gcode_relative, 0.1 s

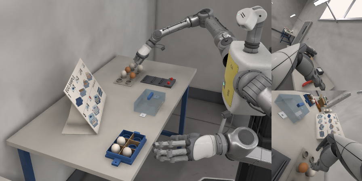R 615 -529 141, 41 -16 -90, 43 90 3, 30, tips 13 19 134, 16 83 135, 7 47 80, -11 43 71. L 430 577 373, 89 -37 -26, -44 -86 -27, 104, tips 9 10 133, 25 -112 135, 7 -113 135, -11 -113 131. Base. Camera 460 1280 936, 8 -87 -48, -100 -10 1

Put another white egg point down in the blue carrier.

T1 G91 G1 X-0.7 Y-23.8 Z0.7 A0.1 B0.0 C-2.1 S30.9
